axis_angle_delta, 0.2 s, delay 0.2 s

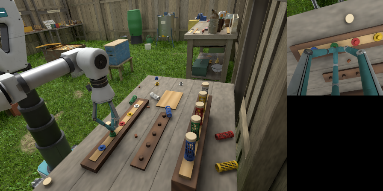R 512 10 863, 1 1 -100, 67 74 1, 0, tips 0 -3 199, 5 3 199, -4 4 199. Base. Camera 884 -369 1303, -41 76 -51, 90 43 -9

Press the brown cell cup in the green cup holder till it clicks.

position: -0.2 -0.1 -0.9; rotation: -0.29 0.94 -0.19 0.6; thumb: 0.0 0.4 -0.1; index: -0.6 -0.4 -0.3; middle: 0.7 -0.6 -0.2
base: 0.0 0.0 0.0
